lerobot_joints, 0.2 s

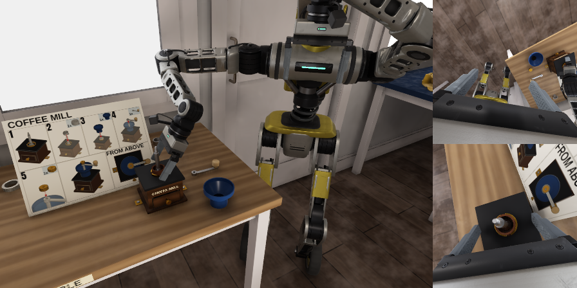R joints 80 80 -97 118 -134 79 100, 416 -444 121, 33 -44 -84, -80 -60 0, 110. L joints 116 3 -73 69 110 -115 74, 403 -26 442, 0 0 -100, 0 -100 0, 110. Torso joints 393. Base. Camera 1094 -90 637, -84 -20 -50, -24 97 0
{"right_j1.pos": 79.8, "right_j2.pos": 80.1, "right_j3.pos": -97.4, "right_j4.pos": 117.6, "right_j5.pos": -133.7, "right_j6.pos": 78.8, "right_j7.pos": 99.9, "right_grip.pos": 100, "left_j1.pos": 115.9, "left_j2.pos": 2.8, "left_j3.pos": -72.8, "left_j4.pos": 68.9, "left_j5.pos": 109.6, "left_j6.pos": -115.1, "left_j7.pos": 74.5, "left_grip.pos": 100, "t1.pos": 393.1, "forward.pos": 0.0, "left.pos": 0.0, "turn_left.pos": 0.0}

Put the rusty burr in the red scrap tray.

{"right_j1.pos": 77.9, "right_j2.pos": 80.2, "right_j3.pos": -95.2, "right_j4.pos": 117.6, "right_j5.pos": -133.7, "right_j6.pos": 79.2, "right_j7.pos": 99.5, "right_grip.pos": 100, "left_j1.pos": 116.0, "left_j2.pos": 2.7, "left_j3.pos": -72.8, "left_j4.pos": 68.8, "left_j5.pos": 109.6, "left_j6.pos": -115.1, "left_j7.pos": 74.4, "left_grip.pos": 100, "t1.pos": 392.4, "forward.pos": -0.2, "left.pos": 0.0, "turn_left.pos": 0.0}
